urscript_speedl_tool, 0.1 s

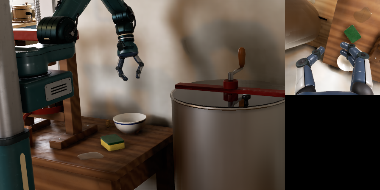R -60 356 1715, 9 95 -31, -96 16 21, 33, tips 0 -25 122, 10 23 123, -10 23 123. Camera 626, -1 24 97, 100 5 0

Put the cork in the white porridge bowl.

speedl(in_tool([-0.132, 0.145, 0.009, -0.64, -0.35, 0.76]), a=5)
rq_move(173)
set_thumb([0.000, 0.000, 0.000])
set_index([0.000, 0.000, 0.000])
set_middle([0.000, 0.000, 0.000])
